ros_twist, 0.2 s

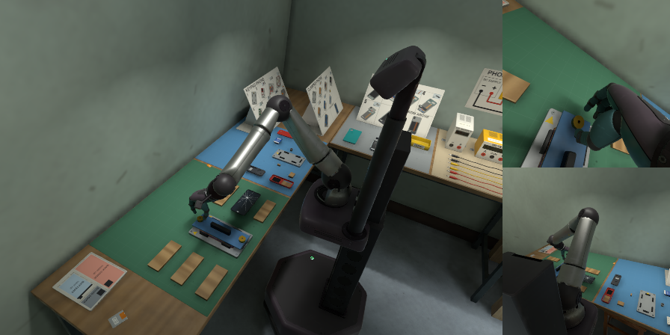R 515 293 71, 0 1 -100, 98 -22 0, 22, tips 15 21 124, 15 73 125, 6 43 74, -10 40 66, -22 39 60. Base. Camera 15 1042 1012, 29 -73 -62, -91 -40 5

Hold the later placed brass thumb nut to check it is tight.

twist: {linear: {x: -0.186, y: 0.021, z: 0.021}, angular: {x: -0.01, y: 0.01, z: 0.94}}
gripper: {position: 0.022}
thumb: {thumb_x: 0.000, thumb_y: 0.000, thumb_z: 0.000}
index: {index_x: 0.000, index_y: 0.000, index_z: 0.000}
middle: {middle_x: 0.000, middle_y: 0.000, middle_z: 0.000}
ring: {ring_x: 0.000, ring_y: 0.000, ring_z: 0.000}
little: {little_x: 0.000, little_y: 0.000, little_z: 0.000}
cmd_vel: {linear: {x: 0.000, y: 0.000}, angular: {z: 0.00}}
